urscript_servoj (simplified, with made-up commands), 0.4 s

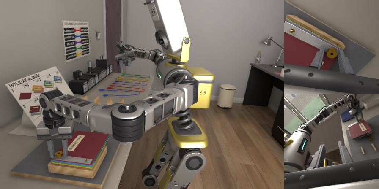R joints 74 93 -59 131 -15 57 -44, 280 -153 335, -2 97 -25, 93 -7 -36, 35. L joints 83 48 -84 84 -94 90 130, 508 282 92, 0 0 -100, 100 9 0, 35. Torso joints 430. Base. Camera 262 888 545, -7 -94 -34, -100 6 4
right: servoj([1.2968, 1.6193, -1.0322, 2.2943, -0.2581, 0.9950, -0.7723])
right: rq_move(175)
left: servoj([1.4572, 0.8448, -1.4693, 1.4601, -1.6451, 1.5789, 2.2705])
left: rq_move(175)
set_torso([0.430])
set_base([0.000, 0.000, 0.0000])

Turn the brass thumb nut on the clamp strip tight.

right: servoj([1.2911, 1.6225, -1.0389, 2.2973, -0.2583, 0.9920, -0.7844])
left: servoj([1.4477, 0.8444, -1.4640, 1.4604, -1.6519, 1.5762, 2.8769])
set_torso([0.433])
